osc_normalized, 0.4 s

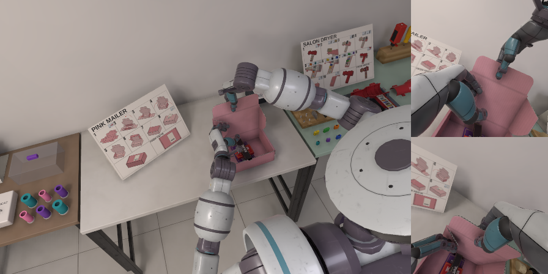R 766 35 1124, -7 1 -100, 100 1 -7, 0, tips 22 47 153, 30 64 155, 6 65 154. L 696 72 1042, 53 -69 -48, -84 -48 -24, 44, tips 21 -25 153, 29 -88 154, 6 -91 154. Base. Camera -107 327 2029, 63 -11 -77, -29 -95 -11

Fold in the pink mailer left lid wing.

[0.000, 0.000, 0.000, 0.000, 0.000, 0.000, 1.00, 0.000, 0.000, 0.000, 0.000, 0.000, 0.000, 0.000, 0.000, 0.000, 0.049, -0.043, -0.002, 0.000, 0.003, 0.009, 0.25, 0.000, 0.000, 0.000, 0.003, -0.006, -0.001, 0.000, 0.000, 0.000, 0.000, 0.000, 0.000]
